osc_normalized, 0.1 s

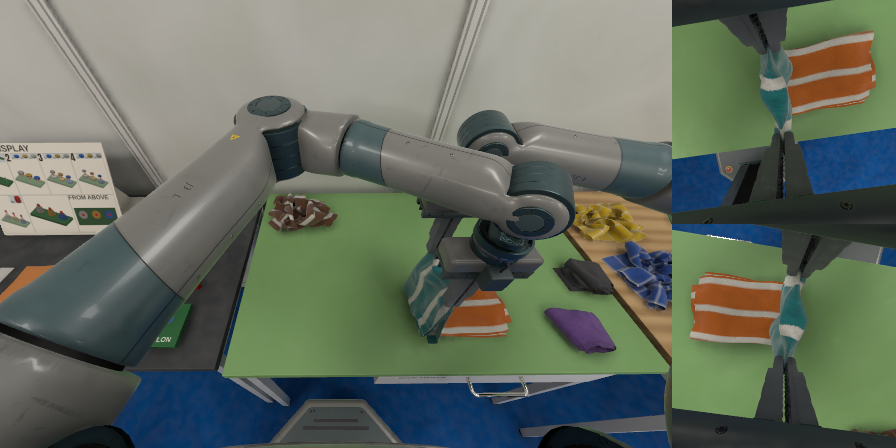R 470 -223 1014, 0 0 -100, -1 100 0, 4. L 345 -225 1014, 1 0 -100, 1 -100 0, 4. Base. Head 0 48. Camera 134 -3 1466, 67 0 -75, 0 -100 0

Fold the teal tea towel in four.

[0.000, 0.035, -0.031, 0.000, 0.000, 0.000, 0.97, -0.002, 0.035, -0.028, 0.003, 0.002, -0.002, 0.99, 0.000, 0.000, 0.000, 0.000, 0.000]
